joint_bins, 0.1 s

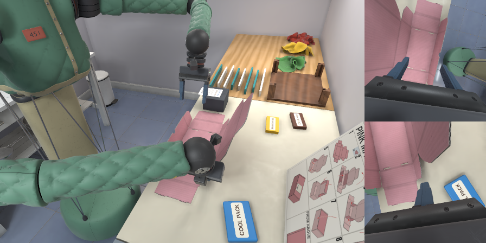R joints 67 26 -80 78 92 -71 -59, 859 10 98, -12 42 -90, 96 27 0, 0. L joints 72 61 -82 121 83 -68 -16, 663 221 217, 9 -33 -94, -96 -27 0, 80. Torso joints 783. Base. Camera 1113 -410 699, -50 62 -61, 80 59 -6

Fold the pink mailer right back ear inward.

128 128 128 128 128 128 128 1 123 126 126 125 124 132 127 186 128 128 128 128
